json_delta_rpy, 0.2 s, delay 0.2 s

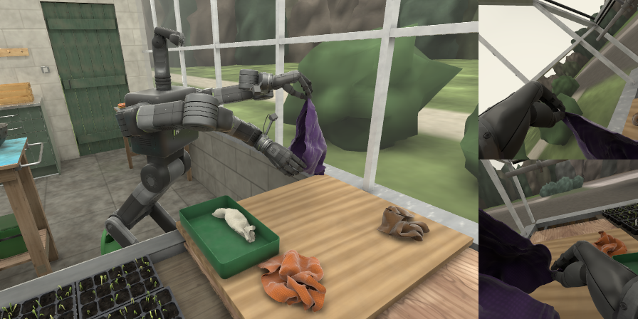R 588 -31 975, 65 40 -64, 57 -82 7, 0, tips 15 40 125, 22 52 126, 4 49 126, -13 47 121, -28 49 109. L 585 61 1214, 65 34 -68, -71 -5 -71, 0, tips 14 -41 125, 22 -52 126, 4 -52 125, -13 -47 122, -28 -49 109. Base. Camera 743 -998 1379, -35 86 -36, 93 37 -4

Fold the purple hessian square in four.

{"right": {"position": {"x": 1.4, "y": -2.3, "z": 3.3}, "rotation": {"roll": -2.5, "pitch": 1.0, "yaw": 6.1}}, "left": {"position": {"x": -4.7, "y": 6.5, "z": -4.4}, "rotation": {"roll": -2.0, "pitch": -0.8, "yaw": -0.9}}}
